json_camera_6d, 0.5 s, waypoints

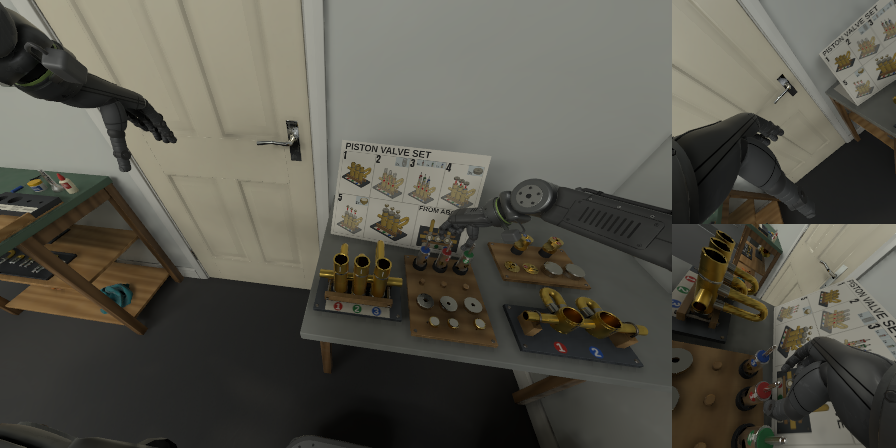R 299 44 604, -1 73 68, -75 -45 48, 27, tips 12 12 105, 13 67 105, 6 36 62, -9 34 55, -18 32 50. L -303 -120 382, 0 73 68, -15 67 -72, 81, tips 13 10 103, 18 -89 104, 3 -90 105, -11 -90 102, -24 -88 86. Base. Camera 559, 0 -73 -68
{"right": {"position": [0.299, 0.044, 0.604], "rotation": [-0.662, 0.506, -0.552, -0.749, -0.453, 0.483], "gripper": 0.027, "thumb": [0.012, 0.012, 0.105], "index": [0.013, 0.067, 0.105], "middle": [0.006, 0.036, 0.062], "ring": [-0.009, 0.034, 0.055], "little": [-0.018, 0.032, 0.050]}, "left": {"position": [-0.303, -0.120, 0.382], "rotation": [0.988, 0.104, -0.113, -0.154, 0.674, -0.723], "gripper": 0.081, "thumb": [0.013, 0.010, 0.103], "index": [0.018, -0.089, 0.104], "middle": [0.003, -0.090, 0.105], "ring": [-0.011, -0.090, 0.102], "little": [-0.024, -0.088, 0.086]}, "base": [0.000, 0.000, 0.000]}

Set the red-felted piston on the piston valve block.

{"right": {"position": [0.299, 0.056, 0.616], "rotation": [-0.616, 0.537, -0.577, -0.788, -0.422, 0.448], "gripper": 0.027, "thumb": [0.012, 0.012, 0.105], "index": [0.013, 0.067, 0.105], "middle": [0.006, 0.036, 0.062], "ring": [-0.009, 0.034, 0.055], "little": [-0.018, 0.033, 0.049]}, "left": {"position": [-0.304, -0.120, 0.383], "rotation": [0.988, 0.104, -0.113, -0.154, 0.674, -0.722], "gripper": 0.081, "thumb": [0.013, 0.010, 0.103], "index": [0.018, -0.089, 0.104], "middle": [0.003, -0.090, 0.105], "ring": [-0.011, -0.090, 0.102], "little": [-0.024, -0.088, 0.086]}, "base": [0.000, 0.000, 0.001]}
